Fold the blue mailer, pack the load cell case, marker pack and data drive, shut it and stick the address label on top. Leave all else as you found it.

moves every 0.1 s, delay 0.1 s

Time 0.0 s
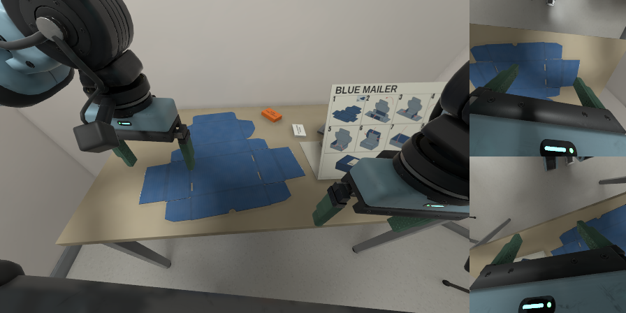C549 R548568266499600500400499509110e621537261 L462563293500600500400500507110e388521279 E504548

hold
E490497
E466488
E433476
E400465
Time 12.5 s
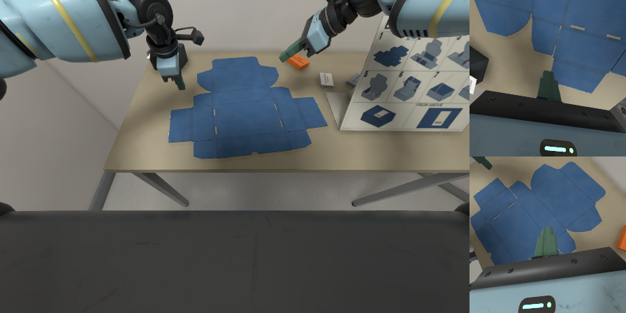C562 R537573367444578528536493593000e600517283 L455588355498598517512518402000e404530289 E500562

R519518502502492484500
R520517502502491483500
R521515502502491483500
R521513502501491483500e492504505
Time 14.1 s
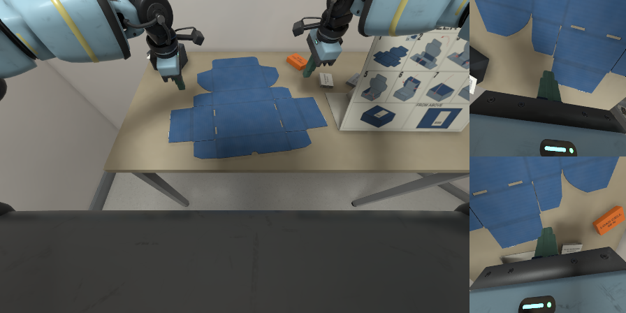C562 R562589370498598517488483598000e588520289 L455589355498598518512518402000e404530289 E500562

R502538507 L497536509
R502535507 L498533509
R501528504 L498526506
R501520503 L499519503
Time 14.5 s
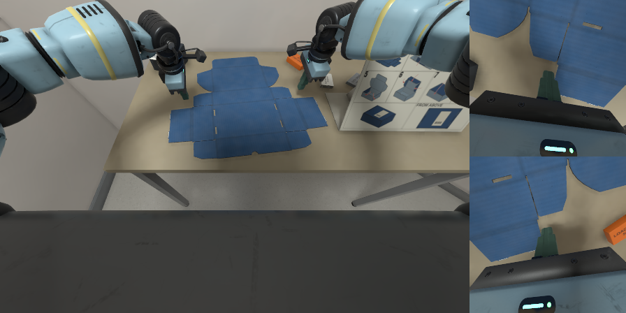C563 R563604372498599517488483598000e586529291 L454603359498598517513517402000e407537291 E500562

R500515502 L500514502
R500513501 L500512501
R500511501 L500511500
R500511501 L500511500
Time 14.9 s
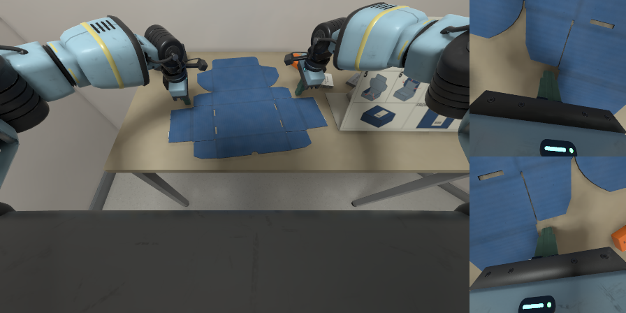C562 R563611373498599517488483598000e584535292 L453610360498598517512518402000e408542291 E500562

L500507501
R500506501
hold
hold
R499504496 L502502496e498497500
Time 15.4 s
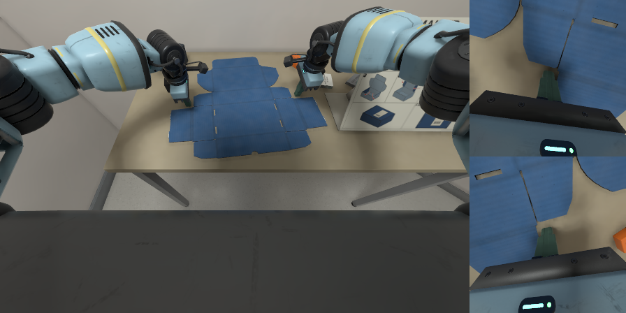C562 R563612373498598517488483598000e583536293 L453611360498598518512518402000e408543292 E500562

R497502492 L504501492e496495499
R497502491 L504501493
L503501496
hold
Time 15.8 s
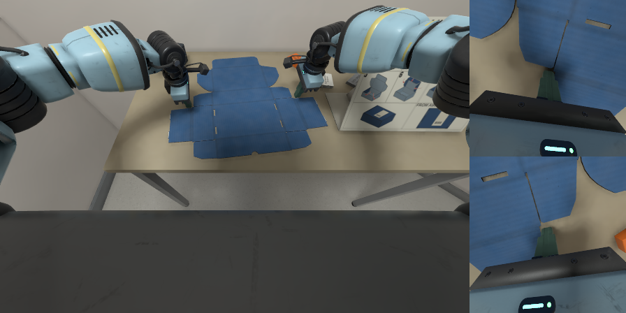C562 R562611371498598518488482598000e586533292 L454611358498598518513518402000e407541291 E500562

L501501499
B499500500
B491503500
R500502498 B478507501
B469510502
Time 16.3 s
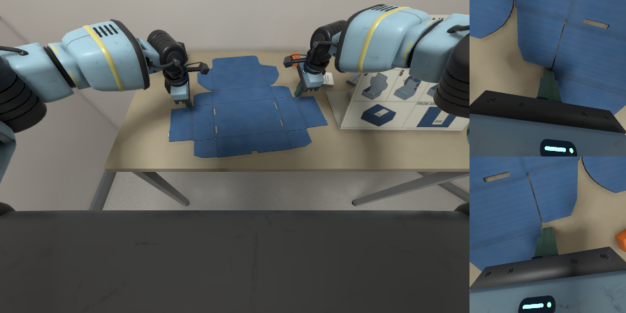C563 R563611371498598518488482598000e586533290 L455611358498598518512518402000e407540290 E500562

R497502492499499500500 L498501494499500500500 B469510503
B481506502
hold
L502503504
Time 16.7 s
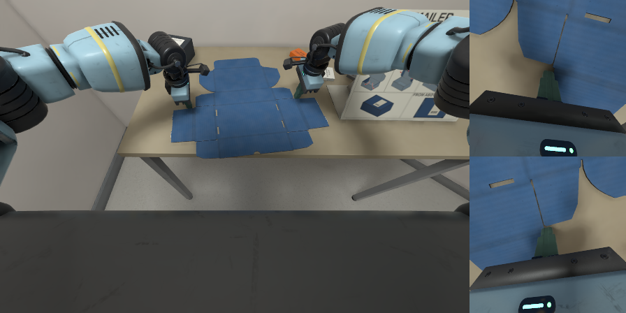C562 R563611371498598518487482598000e587534293 L455611358498598518512518402000e408542293 E500562

hold
hold
hold
R500501499 L500501499
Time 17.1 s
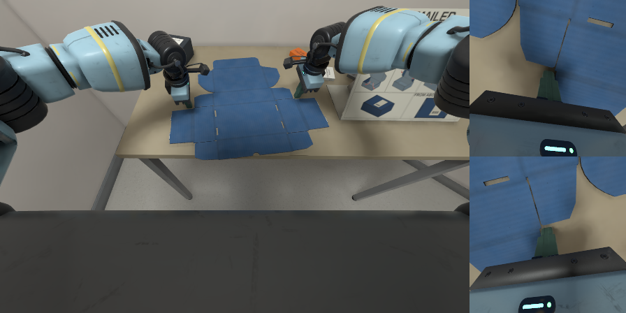C562 R562611370498599517487483598000e586533292 L455611358498598517512517402000e408541291 E500562

R499502489500501500500 L498501493500501500500
R498502477500502500500e522492493 L496501486500502500500
R495502470499503500500e523491491 L492501482500503500500
R492502469499503500500e521492490 L490501481499503500500
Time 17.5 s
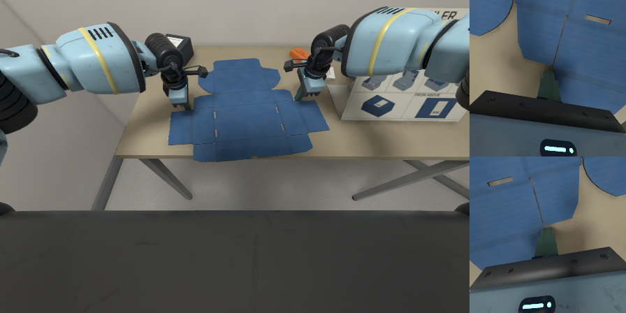C563 R562611364498598518490482598000e591531289 L454611354498598518510518402000e404540290 E500562

R489502468499503500500e520494490 L488501482499503500500
R489502467500503500500e518493492 L488501482500503500500
R489502467499503500500 L488501481500503500500
R489502467499503500500 L488501481499503500500
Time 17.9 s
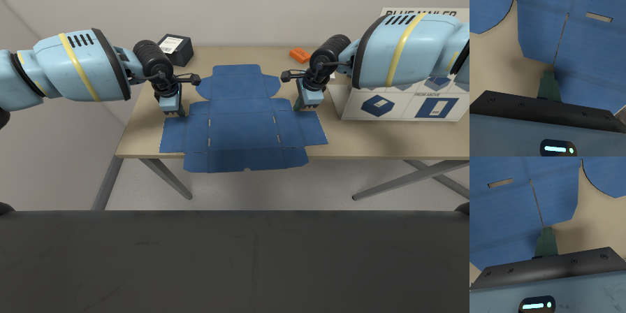C563 R557612351499598518495482598000e600527285 L449611346499598518506518402000e396540286 E500562

R489502468499503500500e512499493 L489501481499504500500
R490502470499503500500e511502494 L490501482500504500500
R491502474499503500500 L491501485
R493502480499502501500 L493501488499501500500
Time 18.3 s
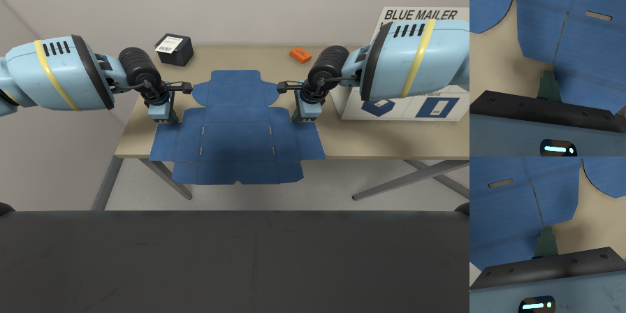C562 R553611337500598518500482598000e605524281 L444611337500598518500518402000e387539280 E500562

R496502489 L496501493499501500500
hold
hold
hold
R498490500 L500490502500500500540
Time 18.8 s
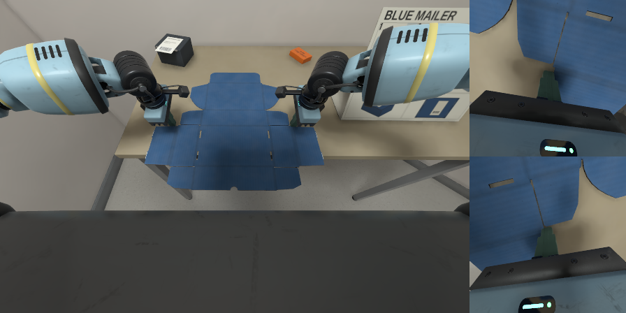C562 R552611334500598518501482598000e606524281 L443611336500598517499517402000e385539279 E500562

R495481499 L503480503499500500540
R485482488502500500500 L519481499497500497540
R474492472504500500500 L535491491495501495540
R468497464505500500500 L543496488494501493540e519500513
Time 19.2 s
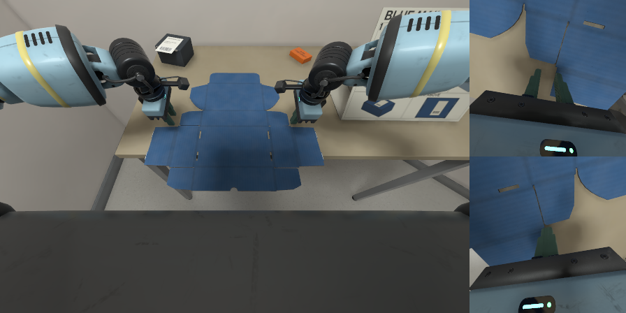C562 R549606332500598518501482598000e606521280 L446605336502599515500515401035e387536280 E500562

R466498463505500500500 L545497486493500493540e522499514
R466498462504500500500 L545497486493500493526
R466498463504500500500e476491510 L544498486493501493500
R466498463505500500500e469493512 L539503489495501495500
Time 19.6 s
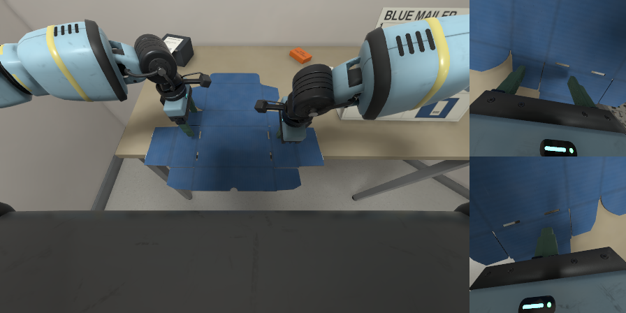C562 R532605314500596526501474596000e597516284 L468603329513599504500504400090e398537287 E500562

R467499462505500500500e467495512 L532509493497500497500
R469499460505500500500 L523514495498500498500
R471499459505500500500 L514516498
R476500457507500500500 L506515500
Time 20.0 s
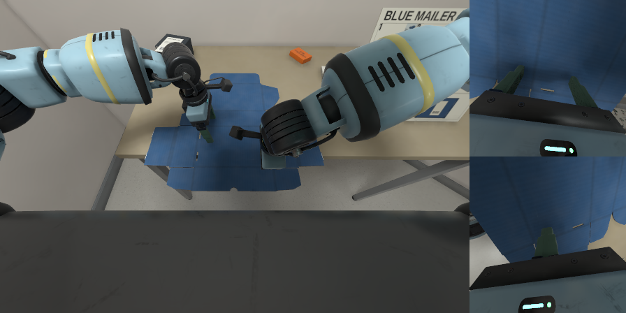C563 R519604299500594533500467594000e586515288 L480607326517599499499499400090e404540290 E500562

R481502454509500500500e452503510 L502515499
R483502453509501500500e442505507
R485504456510501500500e436512504 L499509499
R490515469512500500500e436522500
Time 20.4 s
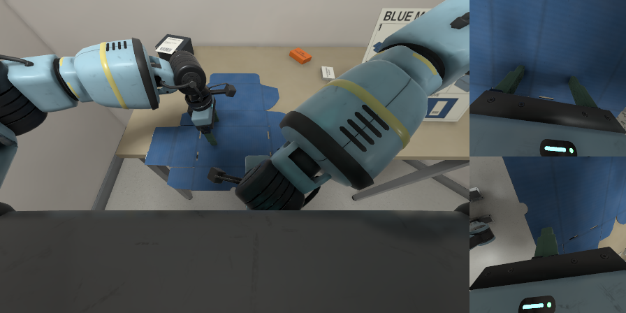C562 R510605279500589545500455589000e565517293 L482611327517598500499500400089e406542291 E500562

R495526483514500500500e442530497 Le500503500
R498531494514500500500e455538497
R499529502512500501500e475542498
R500519514507500501500e498526500
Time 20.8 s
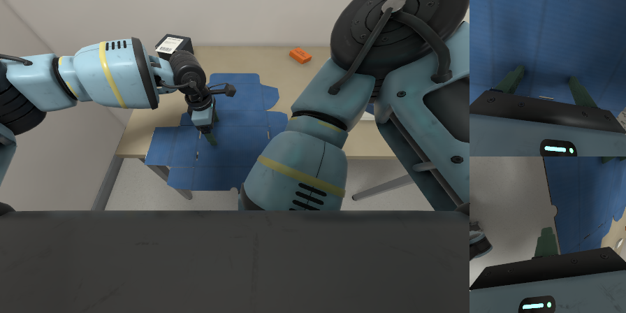C562 R507614270501579562500438579000e540530292 L482610326518598500499500400089e406542291 E500562

R501509522503500500500
R501503517
hold
hold
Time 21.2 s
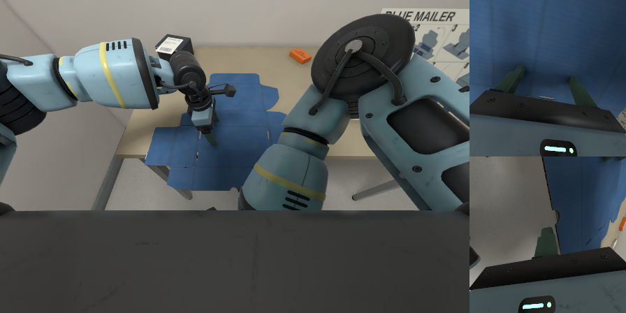C562 R507620276500574567501433574000e541535293 L482611326517598500499500400089e406542291 E500562

hold
R500487501
R500475502
R500471504498500500500
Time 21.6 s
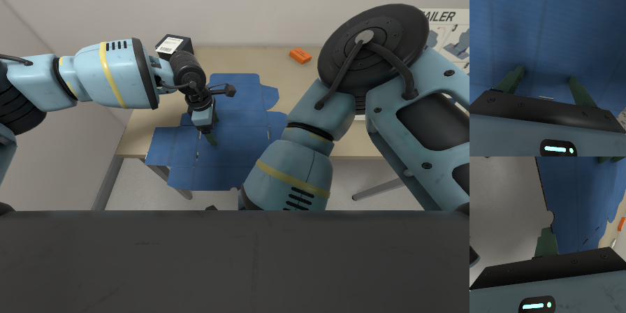C562 R507616276500574567501433574000e542534293 L482611326518598500499500400089e406542291 E500562

R500472509497500500500
R500474515495500500500
R500478520492500500500
R499482525490500499500e539474497
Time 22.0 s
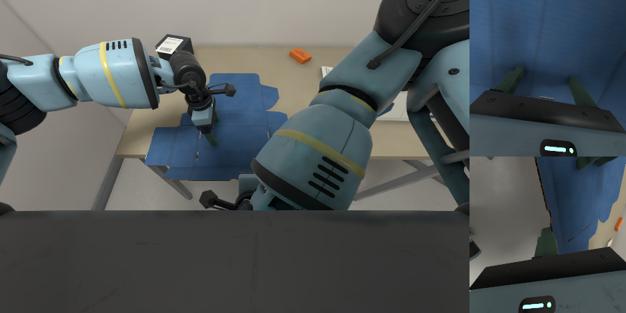C562 R507604280500579562501438579000e552523293 L482611327518598500500500400089e406542291 E500562

R499486529488500500500e541478495
R499491531488500501500e540489496
R499497533489500500500e533497498
R499503533490500500500e521502498
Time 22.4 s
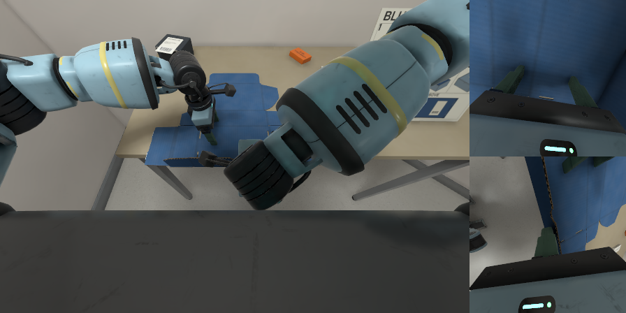C562 R507599292500588547501453588000e568515292 L482611327518598500500500400089e406542291 E500562

R499508530491500500500
R499506520
R502502506498500501500
R513503487495500500500
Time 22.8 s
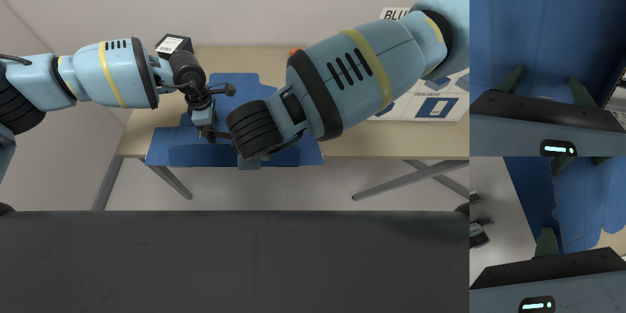C562 R507600300500593536501464593000e576516291 L482610327518598500500500400089e406542291 E500562

R525505471490500500500
R531507466488500500500
R533507471489500500500
R534508481491500501500e538505488
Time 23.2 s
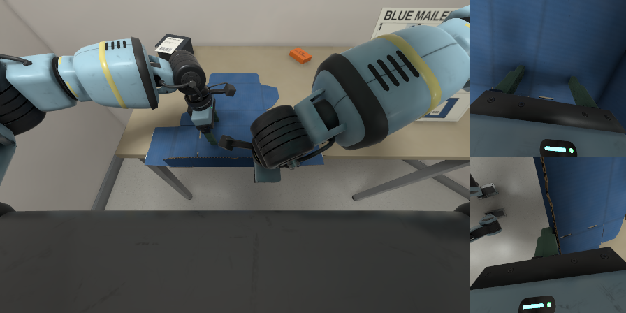C562 R517602289500597524500476597000e585517289 L482610327518598500500500400089e406542291 E500562

R535509491494500502500e540504484
R536509495495500502500
R536508496495500502500
R534506499496500502500
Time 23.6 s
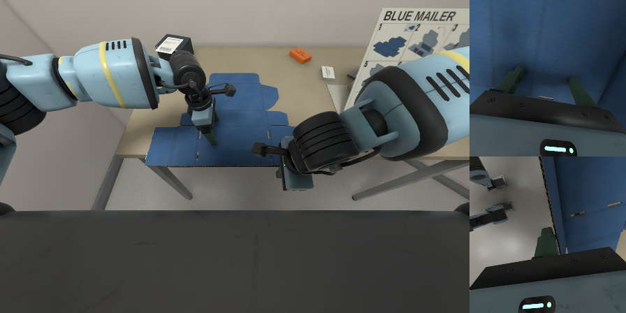C562 R535606284496599514501486599000e608521279 L482610327518598500500500400089e406542291 E500562

R530504503497500501500
R520498515500500500500e519498484
R510493527503500500500e506494492
R499491532505500500500e498493500
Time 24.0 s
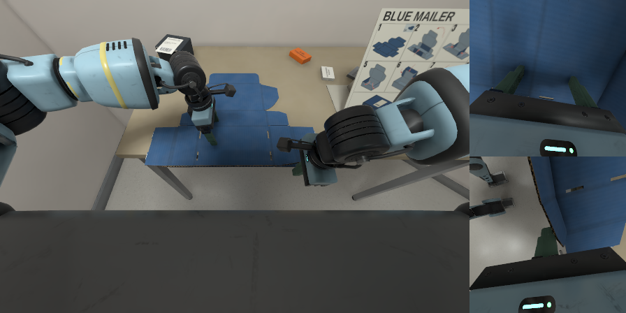C562 R544606288495599513501487599000e617522273 L482611327517598500500500400089e406542291 E500562

R491490532506501500500e489494507
R481490529506500500500e480493514
R474492522506500500500e473494518
R468494513506500500500e471493519
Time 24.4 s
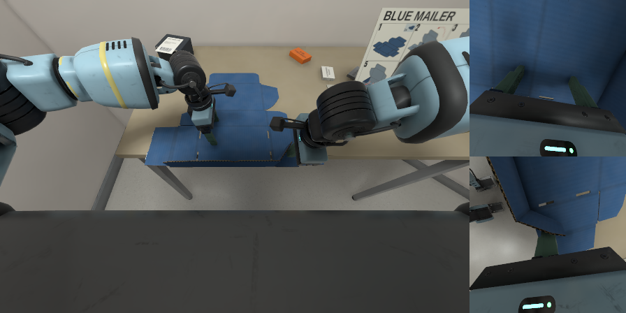C562 R538602301495598521501479598000e613519275 L482611327518598500500500400089e406542291 E500562

R466496504506500500500
R467499493505500500500
R470503484505500500500
R476508477505500500500
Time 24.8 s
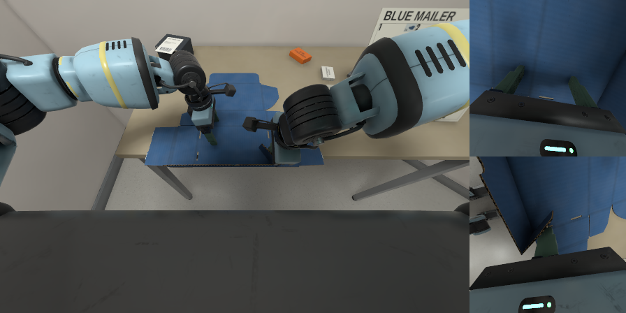C562 R523600299495595530501470595000e596517285 L482610327518598500500500400089e406542291 E500562

R482511475504500500500
R490508484
R498502497e496499501
R512493511498500501500e517491491
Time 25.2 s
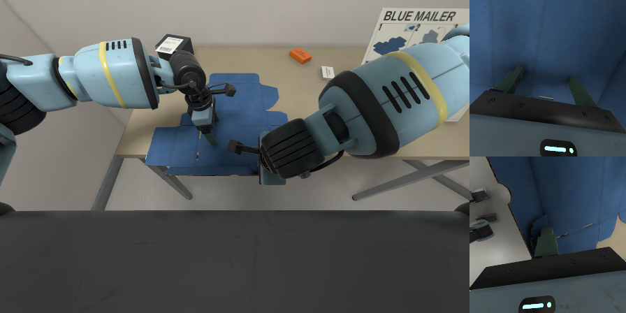C562 R518603292496594534501466594000e589519289 L482610327518598500500500400089e406542291 E500562

R527487521496500500500
R538489518493500500500
R540495508492500500500
R526499503495500500500
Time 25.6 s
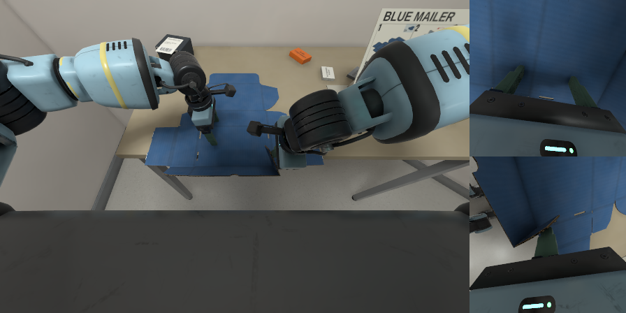C562 R530599298495596527501473596000e601516282 L482611327518598500500500400089e406542291 E500562

R509501501
hold
hold
R500500500
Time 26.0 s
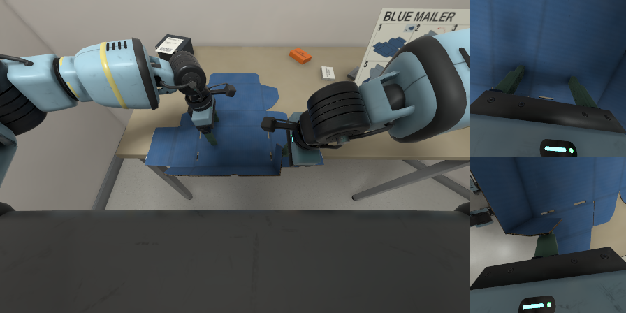C562 R535599299495597524501476597000e609517278 L482611327518598500500500400089e406542291 E500562

R501500500500500501500
R513495503497499506500
R527489506494499511500
R531485516494499515500e546510458
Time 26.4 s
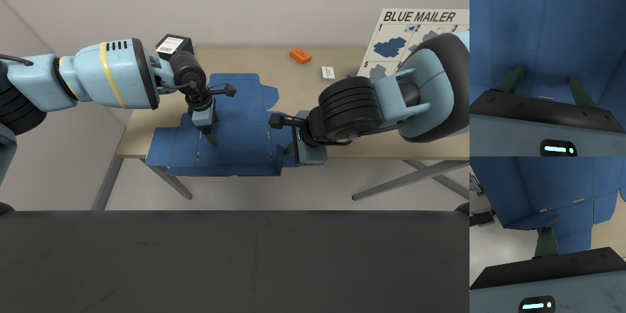C562 R541597299487597520502480598000e619519270 L482611327518598500500500400089e406542291 E500562

R525486527494498516500e532511467
R519487536494498515500 L499500498
R516488541495498514500 L499490496
R513491539500496514500 L500487485
